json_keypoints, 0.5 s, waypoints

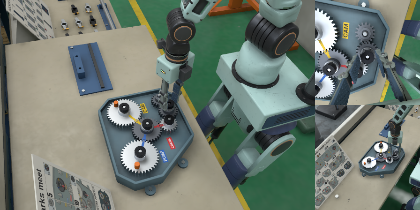R 299 -32 101, 0 0 -100, -91 -41 1, 40. Base. Camera 605 551 828, -27 -60 -75, -94 34 7
{"arm": {"points": [299.1, -31.5, 221.3, 326.0, -19.4, 101.2, 271.2, -44.4, 101.5]}, "base": [0.0, 0.0, 0.000]}

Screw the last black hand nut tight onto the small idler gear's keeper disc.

{"arm": {"points": [298.9, -31.5, 221.4, 316.0, -23.9, 101.3, 281.2, -39.8, 101.4]}}
